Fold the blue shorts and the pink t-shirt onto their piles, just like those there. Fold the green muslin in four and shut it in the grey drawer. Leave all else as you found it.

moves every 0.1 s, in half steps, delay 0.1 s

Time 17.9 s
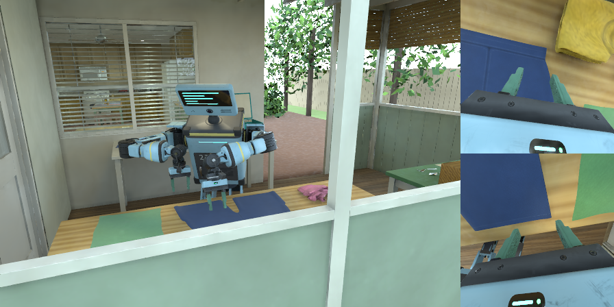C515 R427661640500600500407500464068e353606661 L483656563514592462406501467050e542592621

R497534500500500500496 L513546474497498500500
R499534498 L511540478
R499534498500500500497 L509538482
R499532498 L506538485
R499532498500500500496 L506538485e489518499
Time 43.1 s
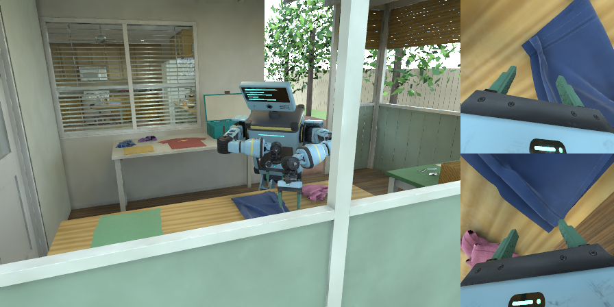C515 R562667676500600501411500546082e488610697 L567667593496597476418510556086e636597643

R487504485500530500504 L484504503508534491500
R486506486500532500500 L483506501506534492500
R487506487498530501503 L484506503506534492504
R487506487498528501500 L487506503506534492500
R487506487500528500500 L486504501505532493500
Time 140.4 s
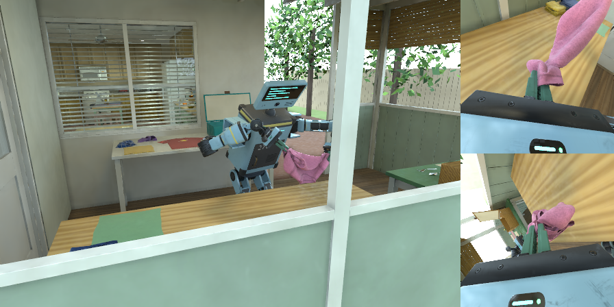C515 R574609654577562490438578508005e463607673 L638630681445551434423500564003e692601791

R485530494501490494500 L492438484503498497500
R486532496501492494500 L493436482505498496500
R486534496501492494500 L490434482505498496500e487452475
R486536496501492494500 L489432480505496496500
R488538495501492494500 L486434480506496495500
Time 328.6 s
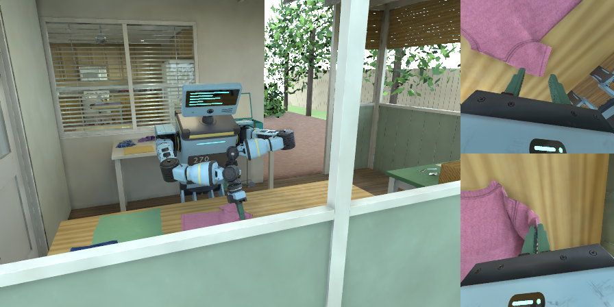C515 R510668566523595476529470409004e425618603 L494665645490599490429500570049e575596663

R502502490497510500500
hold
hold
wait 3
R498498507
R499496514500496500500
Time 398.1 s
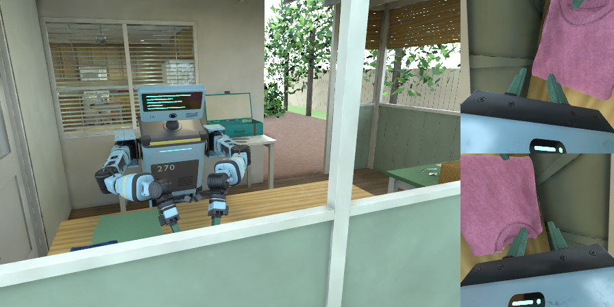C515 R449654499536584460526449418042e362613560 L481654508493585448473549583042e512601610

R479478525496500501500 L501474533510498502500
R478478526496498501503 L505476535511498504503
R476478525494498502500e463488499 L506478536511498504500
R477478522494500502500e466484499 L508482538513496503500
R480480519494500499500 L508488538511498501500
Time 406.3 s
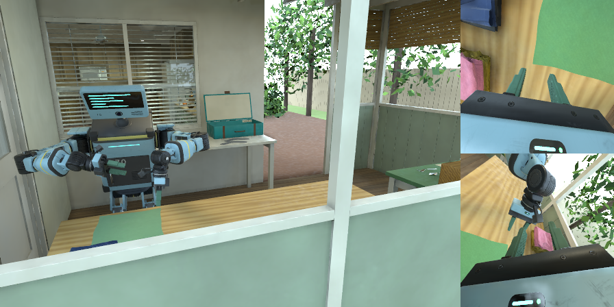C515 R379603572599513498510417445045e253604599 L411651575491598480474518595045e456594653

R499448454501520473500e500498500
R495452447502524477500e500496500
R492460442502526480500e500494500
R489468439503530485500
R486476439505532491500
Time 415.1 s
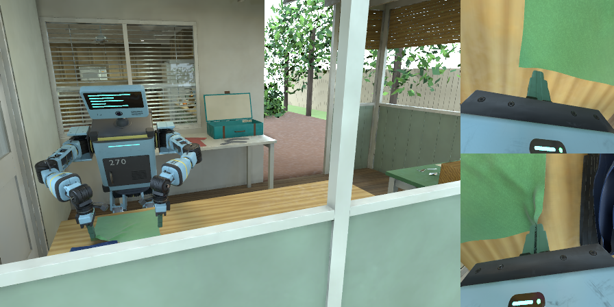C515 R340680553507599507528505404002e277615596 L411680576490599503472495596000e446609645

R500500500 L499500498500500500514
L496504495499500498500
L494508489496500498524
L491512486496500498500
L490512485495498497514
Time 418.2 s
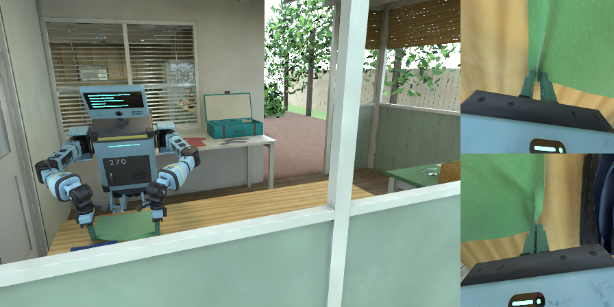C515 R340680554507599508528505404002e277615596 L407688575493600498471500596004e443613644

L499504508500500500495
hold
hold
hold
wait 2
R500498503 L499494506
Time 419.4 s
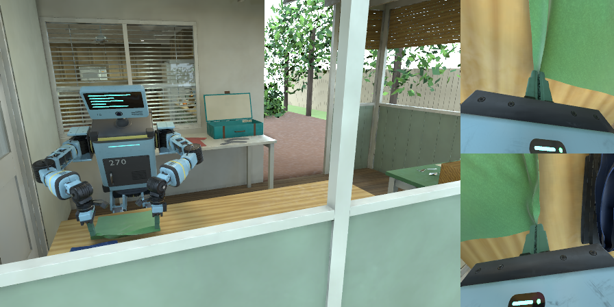C515 R340677556508600505528502404002e272614596 L406681580492600499472499596002e448609646

R495480519 L495468522
R492476525500500500500 L496470527
R490472532497500500500 L493470529498500501500
R488468536 L494470531
R489468537 L493472532
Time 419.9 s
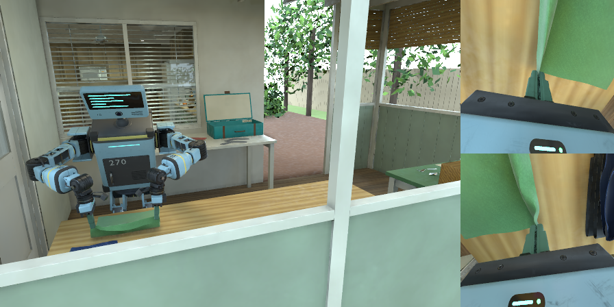C515 R337670563508600502527500404002e265611597 L405673587491600498472500596002e454605651

R489470537 L491474530500500500500e516478513
R489472534500498500500e473480504 L493478529499500498500
R488474533497500500500 L493478529
R490474532497500500500 L494478528497500500500
R490478532499500498500 L494482528497500500500
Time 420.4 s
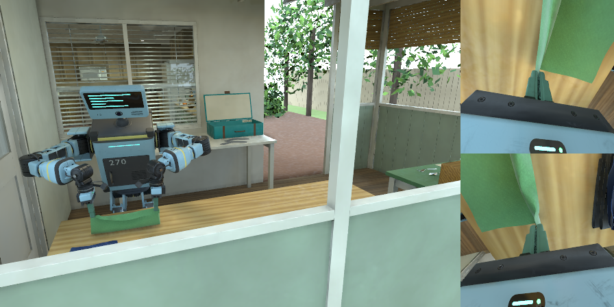C515 R334662573508600501527498404002e257606598 L403666595492600496472501596002e458600655

R493478532499500498500 L493482526497500500500
R491482530497500500500 L493484526497500500500
R491486530496500498500 L494488528496502498500
R490490532496500498500 L494494528
R490498532497500500500 L493500529497500500500
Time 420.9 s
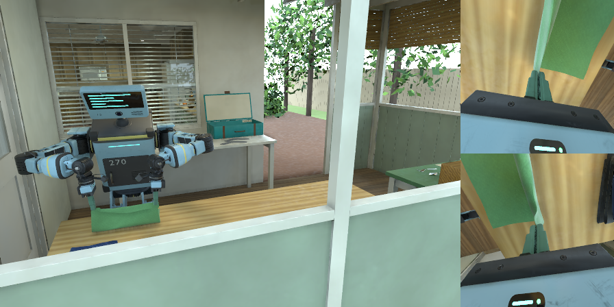C515 R332658582510599498527495404002e251605600 L401663603493599493473505596002e462598659

R490506532497500500500 L493506529496500498500
R489516534494498499500 L494512531496500498500
R489520537494500499500 L493518532494500499500
R489524537496500498500e481504508 L494522531494500499500
R489528534495500497500 L494522531496500498500
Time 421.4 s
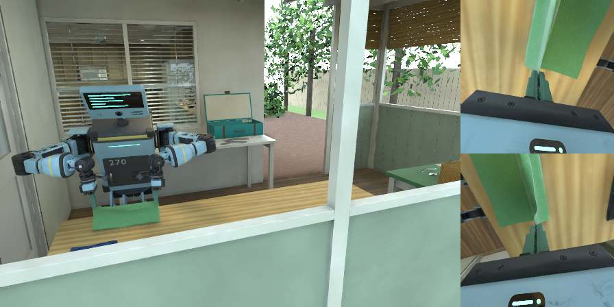C515 R329662591511599493528490404002e247606601 L399666612494599488473510596002e465599663

R490528532493500498500 L493522529495500497500
R488528533494500499500 L494524528493500498500
R490526532494500499500 L494522528493500498500
R491528530493500498500 L494524528493500498500
R491530530493500498500 L494524528493500498500e505508506
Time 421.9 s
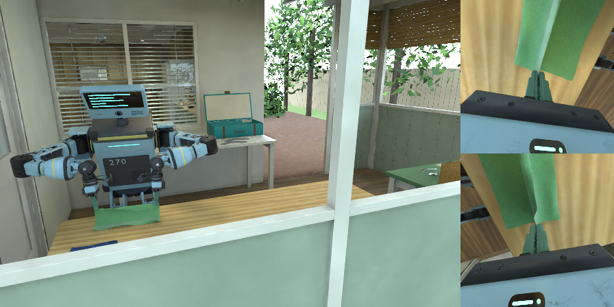C515 R327670600513598487527484405002e243611603 L397673619496598482473516595002e467603665

R490532532493500498500 L493524526493500498500e504508505
R490530529493500498500 L495524525493500498500
R490528526493500498500 L496524524493500498500
R494524521494500499500 L497520518493500498500
R494518515494500499500 L499514514
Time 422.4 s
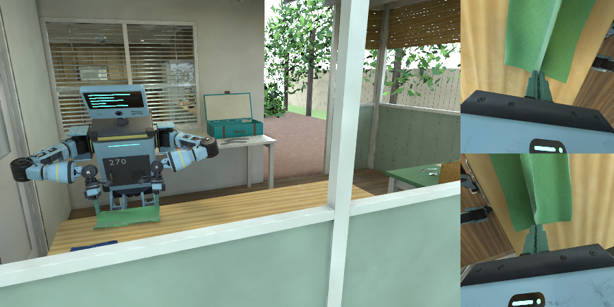C515 R324678608515597481527477406002e241616605 L396679626497597475473523594002e467607666

R496508508 L501508507
L500502503
hold
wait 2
R497506503 L501504504499500498500
R496510508 L501510507
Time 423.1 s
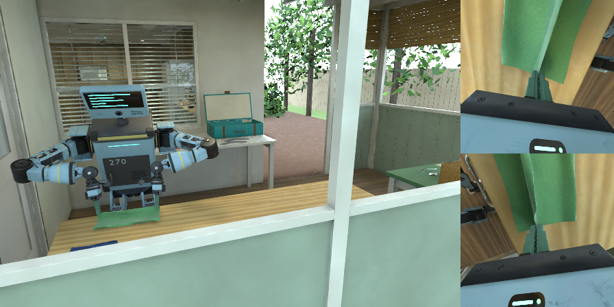C515 R324679609515597479527476407002e241617606 L395680627498597475473524593002e467608666

R496514511497500500500 L500514510497500500500
R496516511 L500516513
R495516512497500500500 L499516514497498497500
R495516512497500500500 L499516514497498497500
R495514512497500500500 L499514511
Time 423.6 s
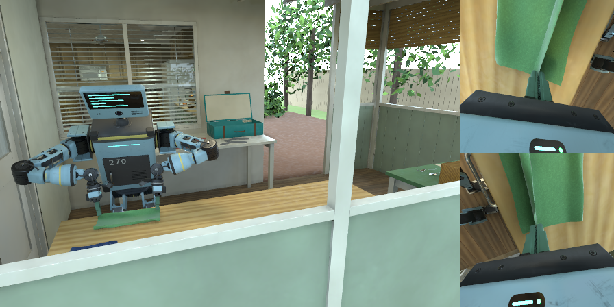C515 R323683612516596477527474407002e240620607 L395684630499596472473526593002e467611667

R495512509 L501510507499500498500
hold
L501502502
L503500500500500500500
hold
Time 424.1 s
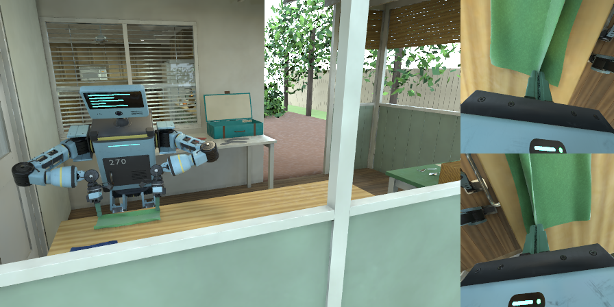C515 R322685614516596477527473408002e240622607 L395686632499596471473527592002e467612667

hold
hold
R497500503501500502510 L501500502502500499510
R497500505504500502513 L501500504504500499513
R498500507507500502500 L498500507507500502500
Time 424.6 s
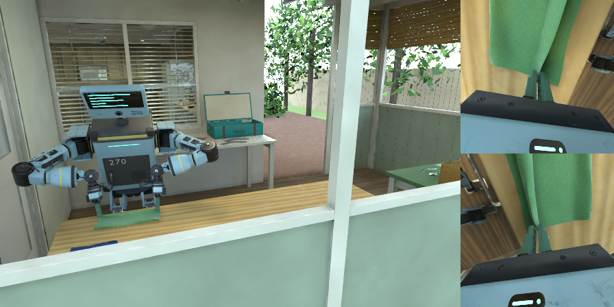C515 R322685614516596478527474407015e240622607 L395686632499596473473526593015e467612667

R499500508508500504508e505492493 L496500508508500504507
R499500511508500504500 L498500510510500502500
R497500513507500502507 L496500511508500501508e502492496
R496500511507500502500 L496500511506500501500e499492496
R496500511 L496500514504500502500
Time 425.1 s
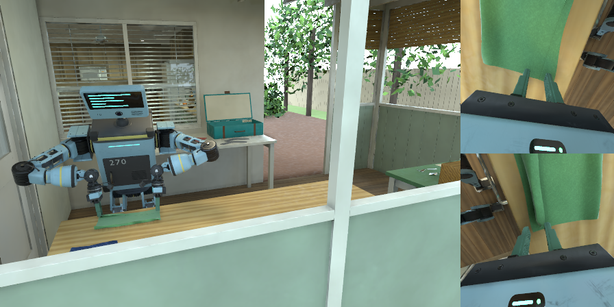C515 R321685617513598485527482406030e240620606 L394686635497598480473519594030e467611667

R498500510 L496500514
R497500513 L494500518
R496500514499500498500 L493500524
R496500514497500500503 L493500526500500500503
R496500514497500500500 L492500528
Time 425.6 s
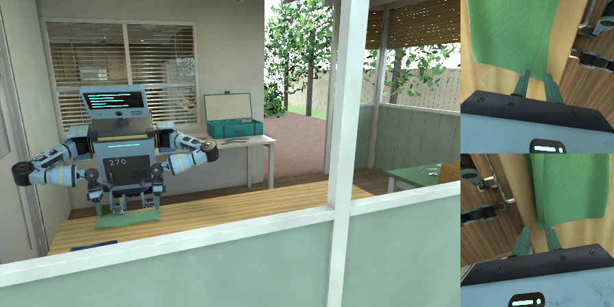C515 R320685620514598484527481406032e240621607 L392686641496598481473518595034e468612668

R497498513497500500500 L493500526
R496500511 L495500519
R498498507499500498503 L496498511500500500503
R500492500500500500500 L498492504
R502482493503500500500 L500482497503500500500
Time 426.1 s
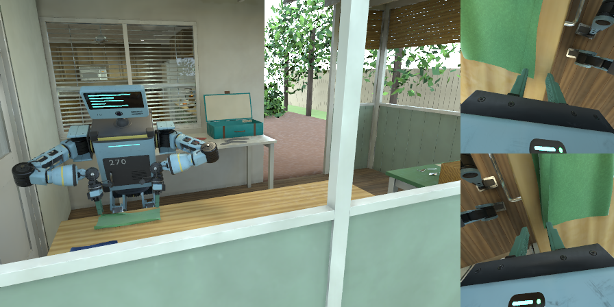C515 R320684623514598483527480406036e240622607 L391685645496598481473518595036e468613668

R504472486506500501500 L504472492
R504468483507500502504 L504466489504500502504
R503470485508500504500 L502468490
R504474489 L501474492503500500500e499476496
R502484493 L502486496e500482497
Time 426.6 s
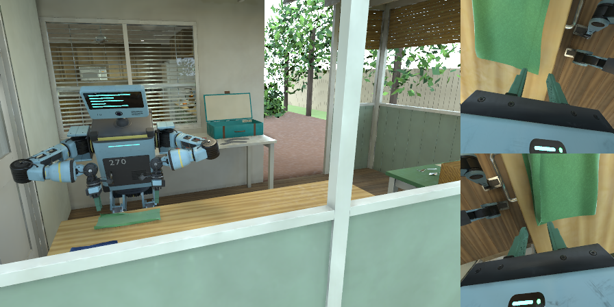C515 R321676619512599489527486405040e240616606 L392677643495599484473515595040e468607668

L502496499
L500500500
hold
R502502499501500502490
R505504493
R510506487500500500480
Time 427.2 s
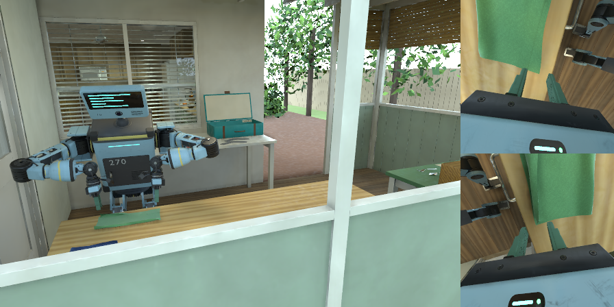C515 R321676618512599489527486405040e241616605 L392676643495599484473514595040e468606668

R516508482
R518510478502500499470
R519512476503500500500
R519512479501500502475e521500491
R516512485e514496491
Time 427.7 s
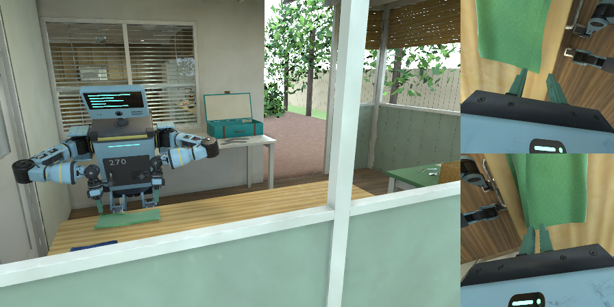C515 R326679612512599490527487405000e245617603 L392676643495599484473514595040e468606668

R510512490500500500500e510502497
R506514495502500499500
R503516500503500500500
R501518502
R501518502
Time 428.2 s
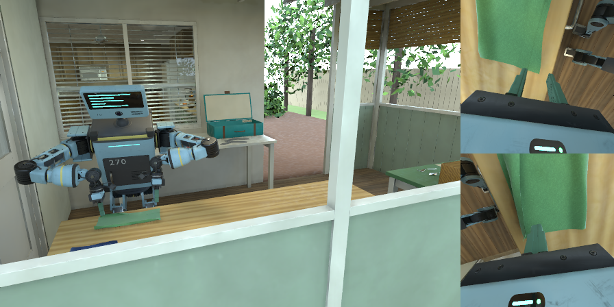C515 R328683611511599492527489404000e247619603 L392676643495599484473514595040e468606668

R500514503
R499510506503500500500
R499506511
R497504515500500500500
R497502521
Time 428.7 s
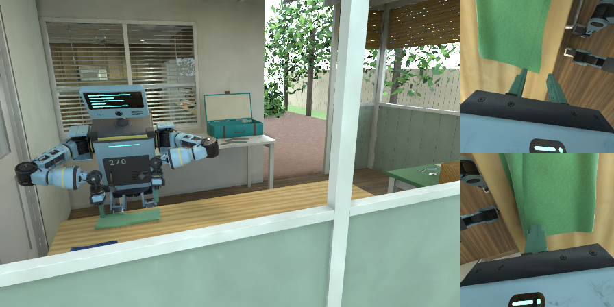C515 R328686614511599493527490404000e247620603 L392676643495599484473514595040e468606668

R496500524
R501500523
R504500517
R509500514
R515500509
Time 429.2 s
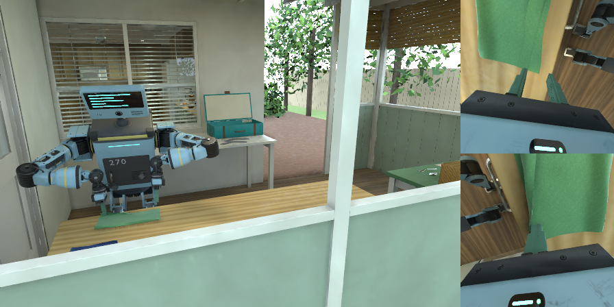C515 R328686619511599492527490404000e248622603 L392676643495599484473514595040e468606668

R521500506
R525500508
R528500508
R529500510
R527500511
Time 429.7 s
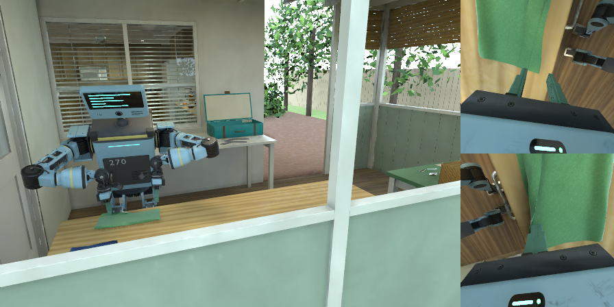C515 R335686621511599493527490404000e256624601 L392676643495599484473514595040e468606668

R525500508
R521500506e525498493
R517500504
hold
hold
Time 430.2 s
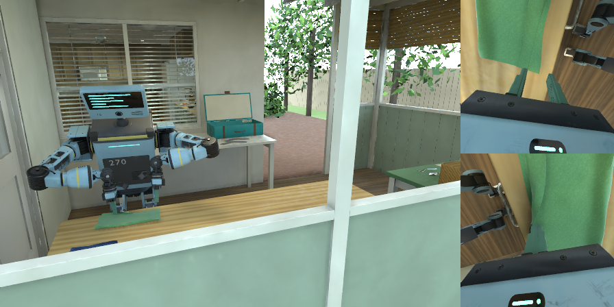C515 R340686623511599492527490404000e262624600 L392676643495599484473514595040e468606668

hold
R501500502
hold
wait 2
R506500501 L504500499500496500500
R510500502 L510498500501492502500
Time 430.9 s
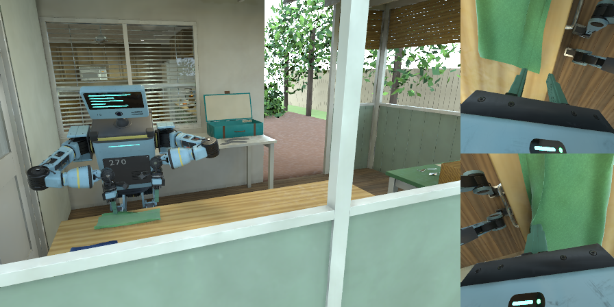C515 R340686623511599492527490404000e263624600 L392676643495599484472514595040e469606668

R515500503 L513498500503490500500
R519500505 L513498500502488499500
R522500505 L516496500500486500500
R522500505 L517496502501484502500
R524500507 L518496500501482502500
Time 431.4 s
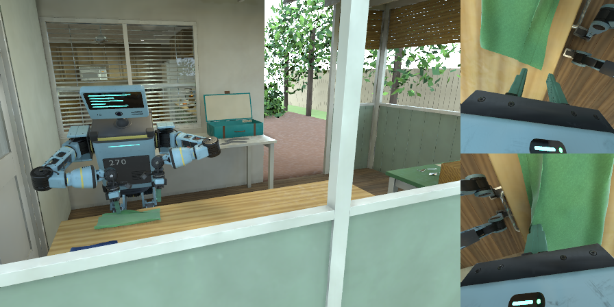C515 R345686624511599493527490404000e269625599 L396676642497599485461513591040e471606672

R525500505 L520496502503482500500
R526500507 L520496502503482500500
R525500505 L520498502501482502500
R525500505 L520498502501484502500
R526500507 L519498505501484502500
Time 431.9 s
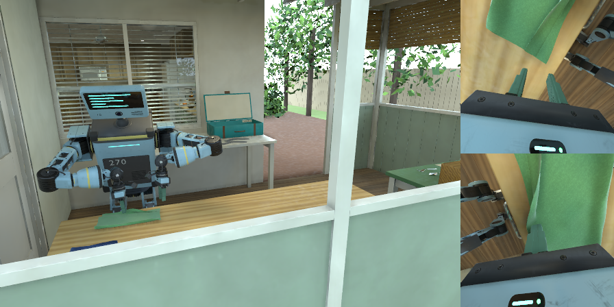C515 R352686626511599492527490404000e277627599 L401675643498599486446511584040e474606677

R524500507 L521498503500484500500
R525500508 L522498505502484499500
R526500507 L522498505503482500500
R528500508 L525498505501482502500
R528500508 L526498507501482502500
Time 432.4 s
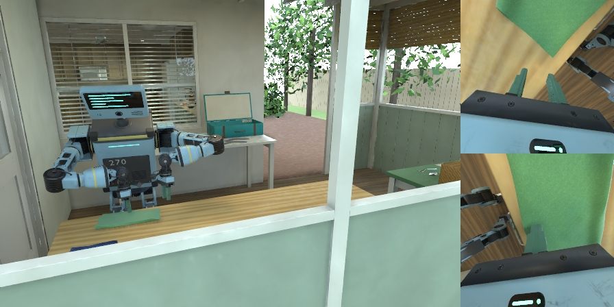C515 R359686628511599493527490404000e285628600 L407674644500599487433509574040e477606684

R528500508 L528498508501482502500e511492532
R528500508 L528498508501482502500
R526500507 L524498507501484502500
R524500507 L521500506501486502500
R521500506 L519498505500486500500
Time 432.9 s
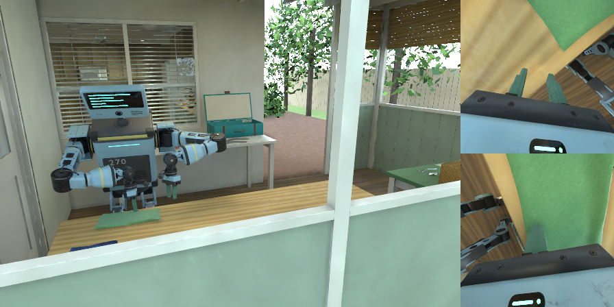C515 R367686630511599492527490404000e292628601 L414674646500599488422507562040e479605693

R517500504 L517498504500488500500
R512500505 L513500503500492500500
R507500502 L507500502
Re503492497
hold
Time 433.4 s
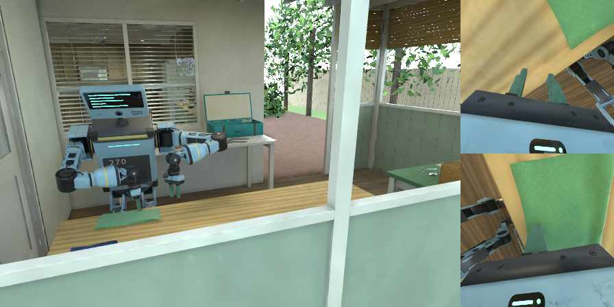C515 R370686631511599493527490404000e295628602 L418673647501599489417507556040e480605696

hold
R502490499500494500510 L497500497501496502500
R500482497501488502509 L495502497501494502497
R502480496500484503500 L490502498501494502500
R503480495501482504500 L489502499503492503500
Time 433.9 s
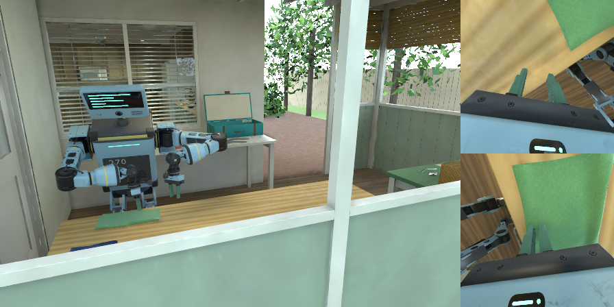C515 R370683631511599494533490406008e296625601 L417674647500599489416506553037e480605695

R505482491503478503503 L489502496503490503500
R509486485503476503508 L488502495504488502500
R512488477503474503500 L485502494504486502500
R514490470503470503504 L485502494503486503497
R518490465503466503500 L485502494503486503500
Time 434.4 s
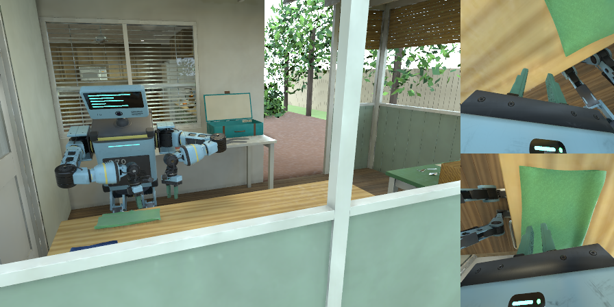C515 R373679626508600498554494416020e297621600 L413674646499600492410503544037e478606689

R521492462503466503504 L485500494501486502500
R522492461504466502500 L485502494500486503500
R521494462505464503504 L483502496500486503500e493498482
R521494465503464503500 L483502496501486502500e492496478
R520496468501464502500 L484504493501484502500
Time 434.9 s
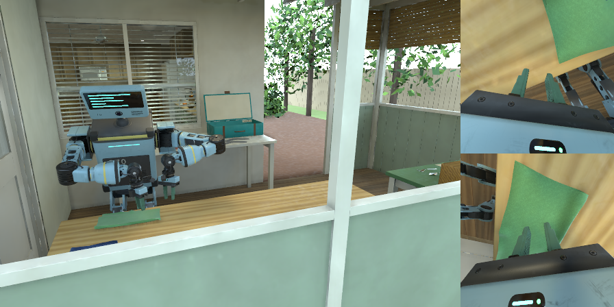C515 R378677616505600504579499438028e301618601 L409674644498600493405500531034e477606684

R518500475503466500500 L484506493498482501500
R519500482503466500500 L481506492498482501500
R520502486503466500500 L478506495500480500500
R522502489503466500503 L476508493500478500497
R525504493503466500500 L476510493497476500500
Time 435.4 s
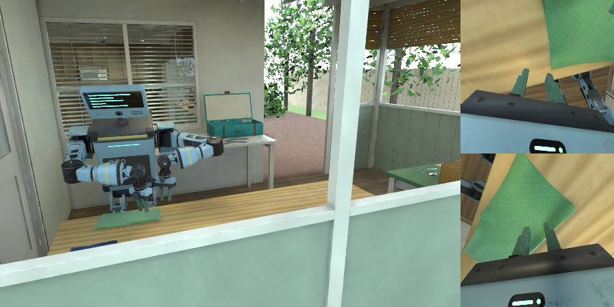C515 R384677610502600508595501467029e307617603 L403676642499600493401500514034e473608677

R527506496503464500500 L476510493497476500500
R530508499504464499500 L476510496498478501500
R532508497503466497500 L478510495498478501500
R532508497502468499500 L478512495497478500500
R528508500502470499500 L479510494497478500500
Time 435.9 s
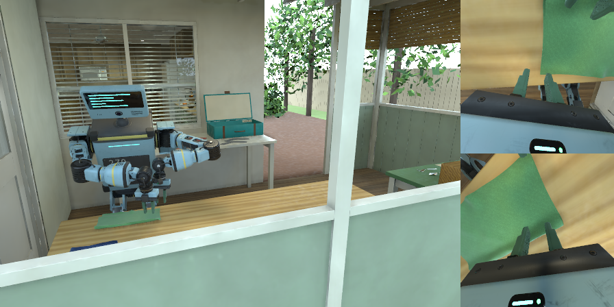C515 R392679609499599512600501500031e317618607 L397679641501600491400500491031e469613669

R527506501502472499500 L481508495500480500500e481506474
R523506499502476499500 L483508496500484500500
R520504499502480499500 L486506496498488501500
R514504499502486499500 L490504498498490501500
R508502501500492500500 L494502499
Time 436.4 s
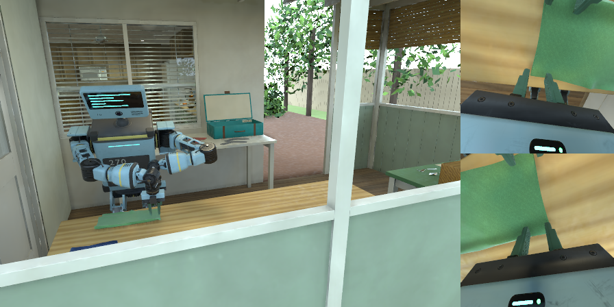C515 R398680609497599513597500524031e324619612 L392681639502599490403500475031e465615664

hold
hold
hold
R500510500 L497510500
R498522501e501506502 L496520498
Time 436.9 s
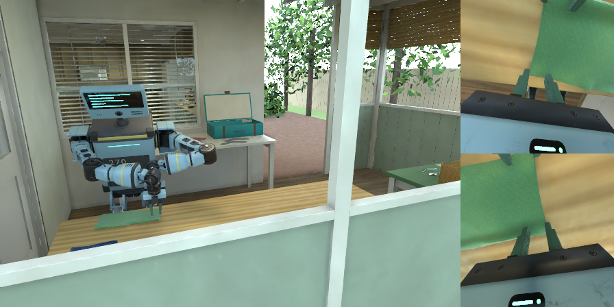C515 R399681609496599513597500526031e325619613 L392682639502599490403500474031e465615664

R500528503e503508503 L495524497
R501524502 L495522497
R501518502 L496516498
R500512500 L499510498
R500508500 L500508500
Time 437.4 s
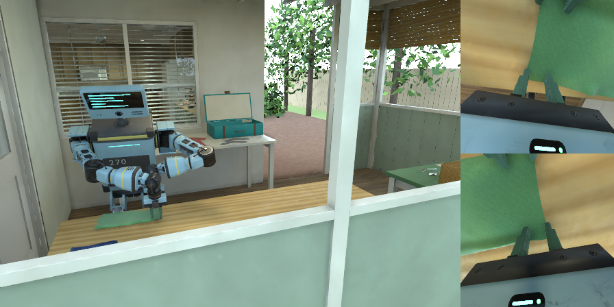C515 R399687610496599513597500526031e326621614 L391687639502599490403500474031e463619663

L501506502
R499504498
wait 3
R499504498500500500497 L500502500502500499497
R496504498500500500494 L497504500502500499494
hold
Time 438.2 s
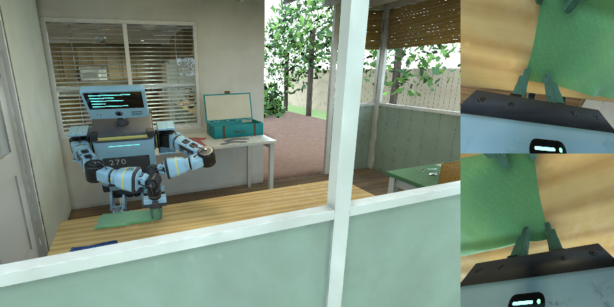C515 R399687610496599513597500526025e325621614 L390688639503599490403500474026e463619663

R496504498500500500497 L497502500500500500497
R496504498 L496502498
R496504498501500502497 L496504498500500500497
R496504498
R496504498500500500497 L497502500500500500497
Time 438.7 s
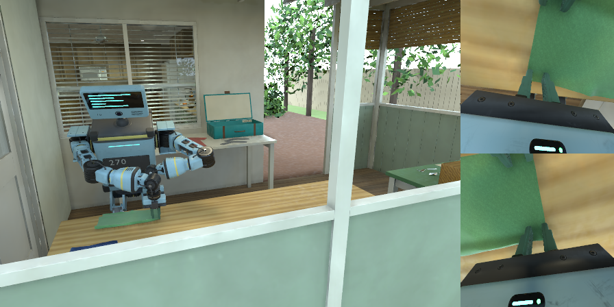C515 R398687609496599513597500526020e325622613 L390688639503599490403500474020e462619662

L496504498
R496504498500500500497 L496504498500500500496
R493504498 L496504498
R495504497501500502493 L496504498500500500493
R492504496501500502493 L493504498500500500493
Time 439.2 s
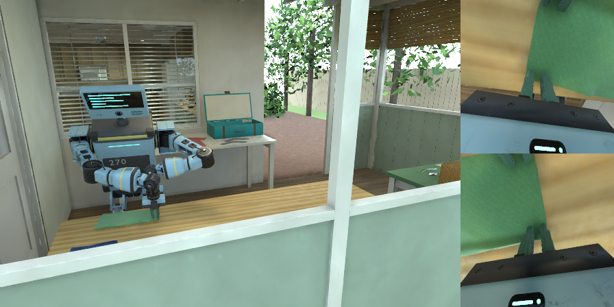C515 R397687609497599513597500526009e324622612 L389688638503599490403500474008e461620661

R492504496 L493504498500500500495
hold
hold
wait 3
R497500497 L500498500
R497496497 L500492500501500502510
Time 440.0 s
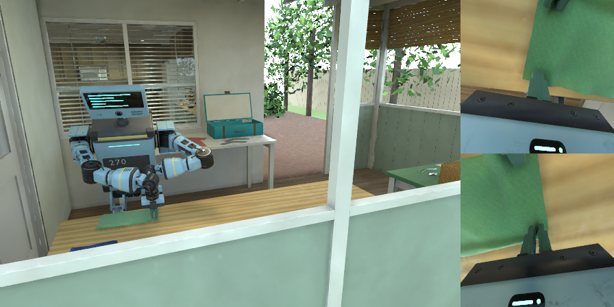C515 R396687609496599514597500526007e323622612 L388688638503599490403500474000e461620660

R497492497 L502488499500500500507
R497490500 L503488500500500500515
R497490500500500500495 L503490500
R500492500 L503494500500500500515
R500496500 L504494502
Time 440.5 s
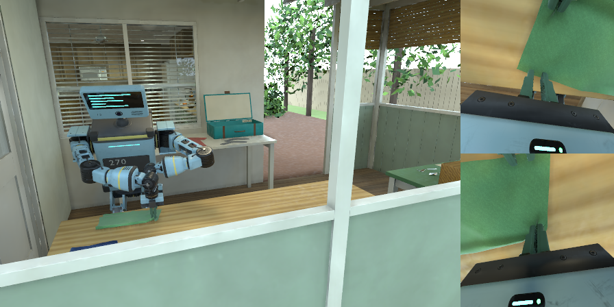C515 R395685609496599514597500526002e322621611 L388685638503599490403500474027e461618661

L505494503500500500511
L504496502
L504498502
hold
hold
